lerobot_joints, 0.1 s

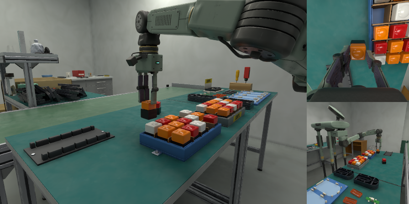R joints -81 104 79 97 -105 -99 76, 660 260 128, 1 0 -100, -100 8 -1, 38. Torso joints 597. Base. Camera 246 697 241, 65 -73 -21, -74 -67 0
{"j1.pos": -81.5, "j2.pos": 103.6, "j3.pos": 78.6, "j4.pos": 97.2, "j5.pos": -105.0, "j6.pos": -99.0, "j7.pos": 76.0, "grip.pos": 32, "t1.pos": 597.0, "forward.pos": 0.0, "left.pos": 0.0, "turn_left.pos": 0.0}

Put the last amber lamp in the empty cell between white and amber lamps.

{"j1.pos": -81.4, "j2.pos": 107.1, "j3.pos": 74.7, "j4.pos": 97.8, "j5.pos": -109.9, "j6.pos": -103.2, "j7.pos": 72.2, "grip.pos": 0, "t1.pos": 597.0, "forward.pos": 0.1, "left.pos": 0.1, "turn_left.pos": 0.0}
